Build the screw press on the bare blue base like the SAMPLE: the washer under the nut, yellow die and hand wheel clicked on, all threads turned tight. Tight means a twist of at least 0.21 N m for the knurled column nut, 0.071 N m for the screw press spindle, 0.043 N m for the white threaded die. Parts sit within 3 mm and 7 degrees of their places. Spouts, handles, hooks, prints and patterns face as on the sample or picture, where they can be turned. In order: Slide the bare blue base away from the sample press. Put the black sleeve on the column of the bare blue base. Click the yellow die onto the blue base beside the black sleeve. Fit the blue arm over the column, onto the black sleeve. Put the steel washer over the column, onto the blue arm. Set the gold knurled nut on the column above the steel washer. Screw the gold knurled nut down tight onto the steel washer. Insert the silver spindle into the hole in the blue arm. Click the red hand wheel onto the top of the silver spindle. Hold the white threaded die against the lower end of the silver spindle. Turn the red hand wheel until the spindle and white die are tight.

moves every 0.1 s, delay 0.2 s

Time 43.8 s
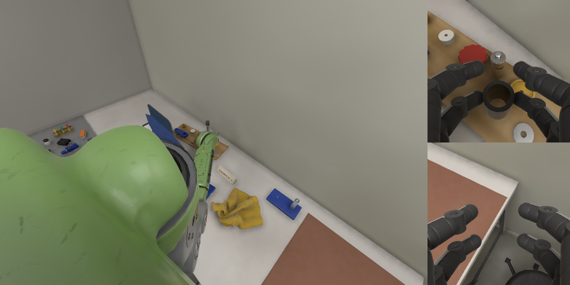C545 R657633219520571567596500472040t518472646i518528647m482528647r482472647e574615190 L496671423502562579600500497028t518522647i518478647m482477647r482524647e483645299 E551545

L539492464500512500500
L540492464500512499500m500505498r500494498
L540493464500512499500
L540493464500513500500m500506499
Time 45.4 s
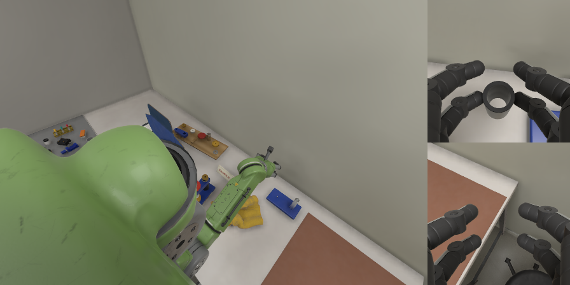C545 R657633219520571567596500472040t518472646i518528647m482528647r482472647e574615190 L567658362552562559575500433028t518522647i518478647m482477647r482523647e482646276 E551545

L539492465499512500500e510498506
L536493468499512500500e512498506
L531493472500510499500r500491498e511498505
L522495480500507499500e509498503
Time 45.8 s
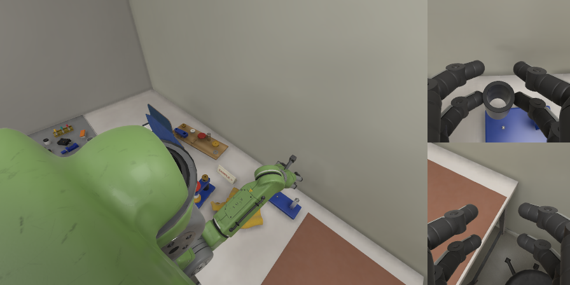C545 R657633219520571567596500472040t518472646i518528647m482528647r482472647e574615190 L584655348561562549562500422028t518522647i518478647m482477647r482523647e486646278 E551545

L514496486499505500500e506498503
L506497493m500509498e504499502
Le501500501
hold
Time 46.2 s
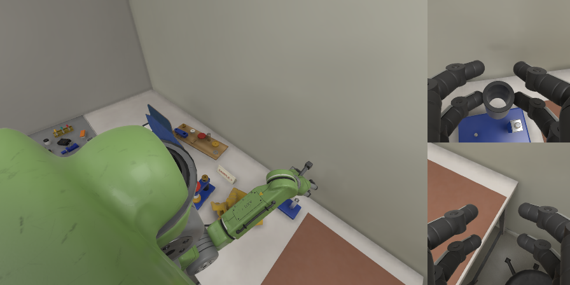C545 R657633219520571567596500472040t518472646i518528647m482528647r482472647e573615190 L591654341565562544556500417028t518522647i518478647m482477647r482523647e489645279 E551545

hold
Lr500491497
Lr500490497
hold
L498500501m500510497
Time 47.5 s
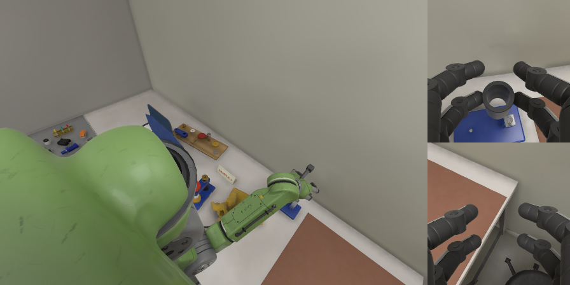C545 R657633219520571567596500472040t518472646i518528647m482528647r482472647e573615190 L590654336565562544556500417028t518522647i518478647m482477647r482523647e486645277 E551545

L498507493500501500500
L499509498r500489497
L499509500m500511496
L499509500
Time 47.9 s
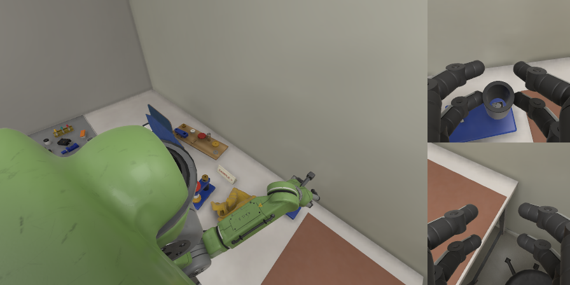C545 R657633219520571568596500472040t518472646i518528647m482528647r482472647e574615190 L590657332565562543556500417028t518522647i518478647m482477647r482523647e484646275 E551545

L498510500
L498514500
L498518500
L499521500
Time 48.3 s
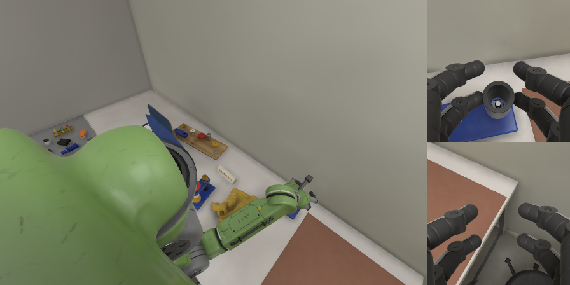C545 R657633219520571567596500472040t518472646i518528647m482528647r482472647e573615190 L590662332565562543555500417028t518522647i518478647m482477646r482523647e482647274 E551545

L499523500m500511497
L499522500r500489496
L498522500
L498519500r500488496
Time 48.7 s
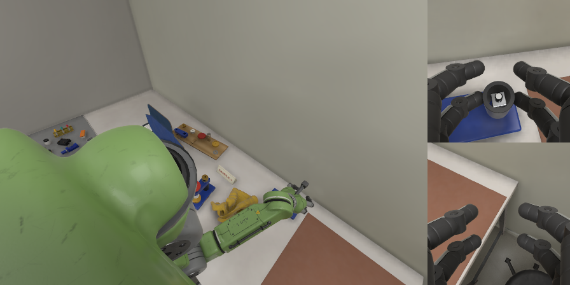C545 R657633219520571567596500472040t518472646i518528647m482528647r482472647e573615190 L590672332565562543555500417028t518522647i518478647m482477646r482523647e480648274 E551545

L498515500
L498509500m500512497
hold
hold
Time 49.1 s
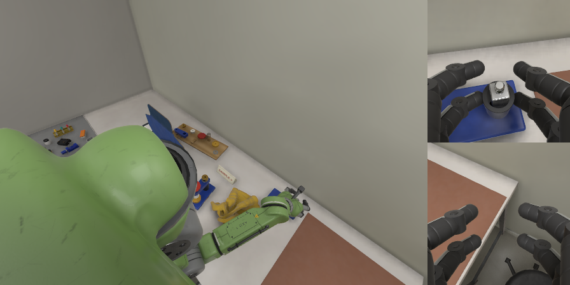C545 R657633219520571567596500472040t518472646i518528647m482528647r482472647e573615190 L590678332565562543555500417028t518522647i518478647m482477646r482523646e479649273 E551545

L498500500t500506500i500495500m500506498r500494498
Lt500509500i500492500m500502498r500498498
Lm500501498r500499498
L499498500m500499498r500500498
L499490500m500498499r500501499
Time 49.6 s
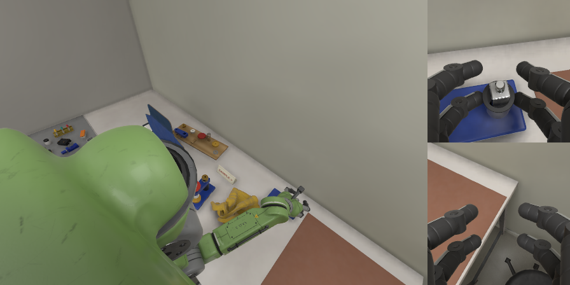C545 R657633219520571567596500472040t518472646i518528647m482528647r482472647e573615190 L590679332565562543555500417040t518529647i518473647m482477646r482524646e479649273 E551545

L499480500m500497500r500502500
L498470500m500497501r500503501
L497464501500499500500t500501500i500498500m500494502r500506502
L492465509500497500500t500507500i500492500m500489502r500512502
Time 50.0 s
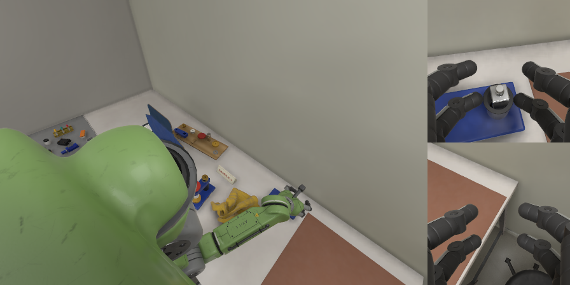C545 R657633219520571568596500472040t518472646i518528647m482528647r482472647e574615190 L590673332565562543555500417045t518531647i518470647m482474645r482525645e480648273 E551545

L484472518500494500500t500508500i500491500m500489501r500512501
L475487529500489500500i500493500
L468499537499486501500
Re500499500 L465506540499484501500e499504500
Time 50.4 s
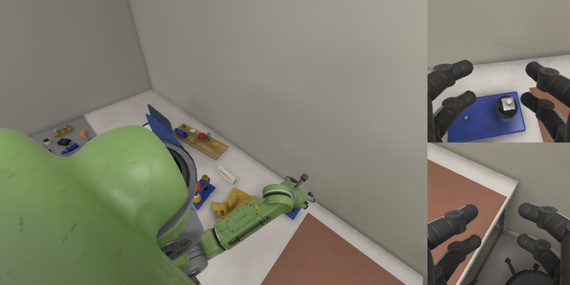C545 R657633219520571568596500472040t518472646i518528647m482528647r482472647e573615191 L585660338562562548561500421058t518537647i518463647m482464647r482537647e481646274 E551545

L464507541500484501500
L465508541500484501500
L465507541499485501500
L465508540499485501500
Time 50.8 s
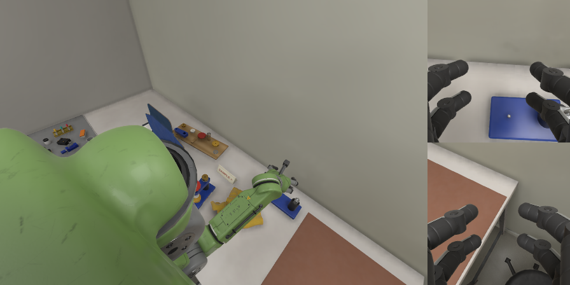C545 R657632219520571567596500472040t518472646i518528647m482528647r482472647e574614190 L570662355549564559577500436062t518539647i518461647m482462647r482539647e481646274 E551545

L465507541500484501500
L464508541500484501500
L465508541500484500500
L465508541499484500500
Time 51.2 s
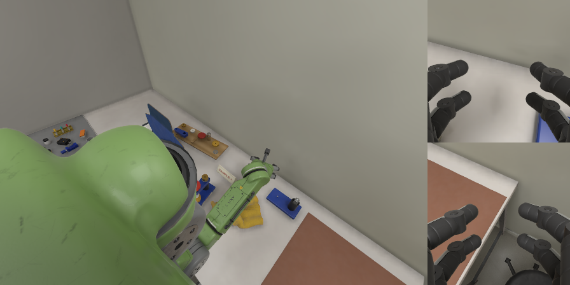C545 R657632219520571568596500472040t518472646i518528647m482528647r482472647e573614190 L555665373535565568589500455062t518539647i518461647m482462647r482539647e483646277 E551545

L465507541499484501500
L465507541500485501500
L466507541500485500500
L465507540499484500500
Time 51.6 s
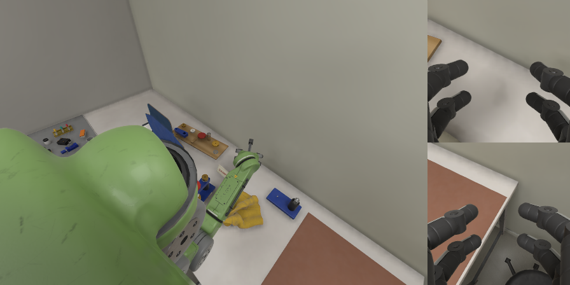C545 R657632219520571568596500472040t518472646i518528647m482528647r482472647e573614190 L540669390518566573597500476062t518539647i518461647m482462647r482539647e486646284 E551545

L466507540499484500500
L466507541499485501500
L466507542499485501500
L466507542500485500500
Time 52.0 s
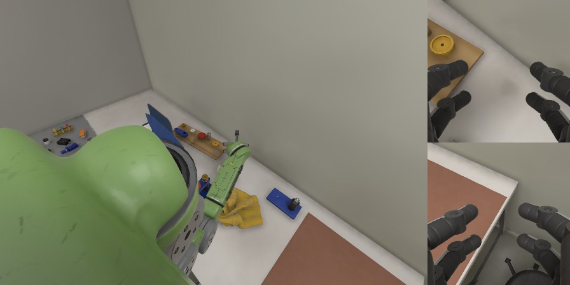C545 R657632219520571568596500472040t518472646i518528647m482528647r482472647e573614190 L525672408502568574600499498062t518539647i518461647m482462647r482539647e490644296 E551545

L466507540500485500500
L469506537499486500500
L473505533499488500500
L480503524500491500500
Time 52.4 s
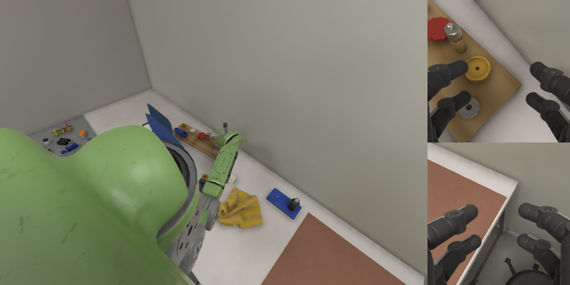C545 R657632219520571567596500472040t518472646i518528647m482528647r482472647e573614190 L510676425485569571598500520062t518539647i518461647m482462647r482539647e492639310 E551545

L487502515500494500500
L493500507500497500500
hold
hold
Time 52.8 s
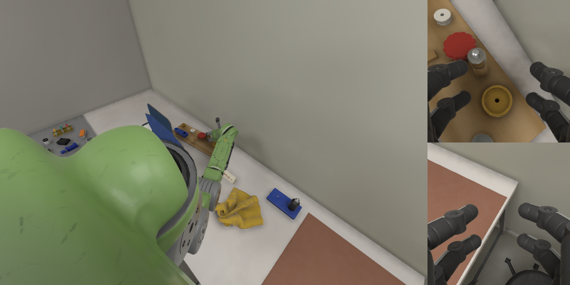C546 R657632219520571567596500472040t518472646i518528647m482528647r482472647e573614190 L502677434477569568595500532062t518539647i518461647m482462647r482539647e493635318 E551545

hold
hold
hold
L501500499
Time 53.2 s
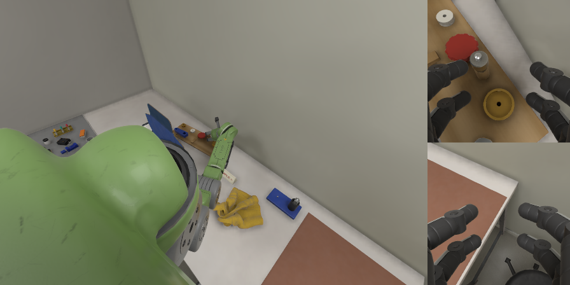C545 R657632219520571567596500472040t518472646i518528647m482528647r482472647e573614190 L501677434477569568595500532062t518539647i518461647m482462647r482539647e493635318 E551545

hold
L500499499
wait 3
L500507499
L500515499t500497500i500503500m500503500r500497500
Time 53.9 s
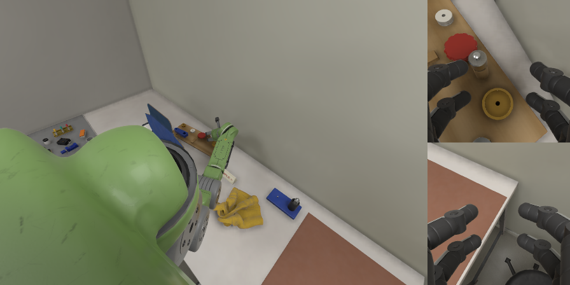C545 R657632219520571567596500472040t518472646i518528647m482528647r482472647e573614190 L502677434477569568595500532062t518539647i518461647m482462647r482539647e493635318 E551545

L499519499t500498500
L499519500t500494499i500508499m500508499r500492499
L499517499t500497500i500503500m500503500r500497500
L500513499t500496499i500505499m500505499r500495499
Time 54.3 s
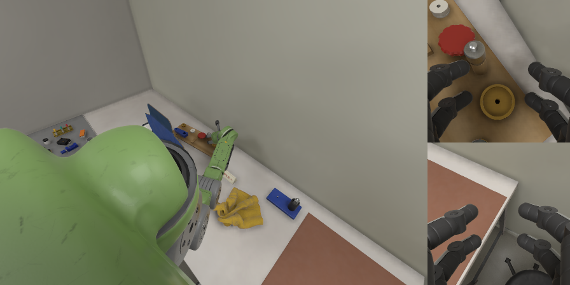C545 R657632219520571567596500472040t518472646i518528647m482528647r482472647e573614190 L502685434477569568595500532056t518536647i518464647m482465647r482536647e493635318 E551545

L500507499t500500501i500499500m500499500r500501500
Lt500501500
Lt500501500
Lt500497500i500502501m500503501r500498501
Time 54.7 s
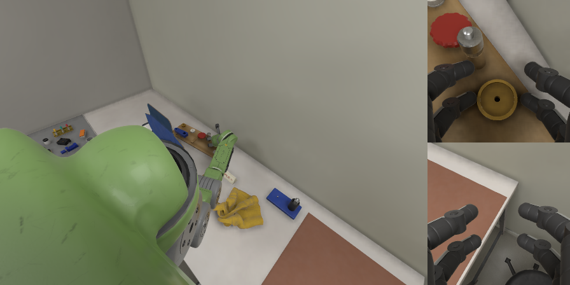C545 R657632219520571567596500472040t518472646i518528647m482528647r482472647e573614190 L502689434477569568595500532052t518534647i518466646m482467646r482534646e493636318 E551545

L499499499t500497500i500503500m500504500r500496500
Lt500494499i500509499m500509499r500491499
Lt500499500i500501500m500501500r500499500
Lt500496499i500505499m500505499r500495499
Lt500501500i500498500m500499500r500500501
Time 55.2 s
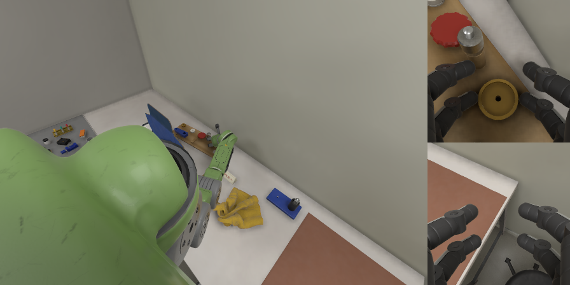C545 R657632219520571567596500472040t518472646i518528647m482528647r482472647e573614190 L502689434477569568595500532043t518530646i518471646m482471646r482530646e493636318 E551545

Lt500498500i500501500r500501500
Lt500498500i500503500m500504499r500496499
Lt500494499i500509499m500510498r500490498
Lt500492498i500513497m500515497r500486497
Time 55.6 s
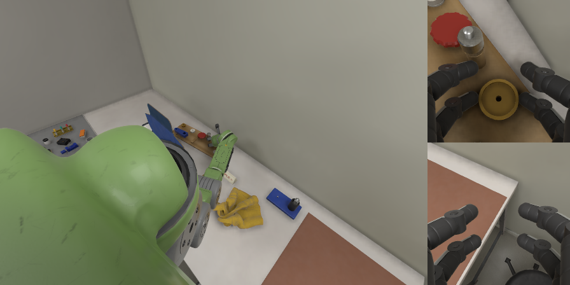C545 R657632219520571567596500472040t518472646i518528647m482528647r482472647e573614190 L502689434477569568595500532040t518528646i518472646m482471646r482530646e493636318 E551545

Lm500514497
Lt500504502i500493502m500500501r500499501
hold
Lr500498500
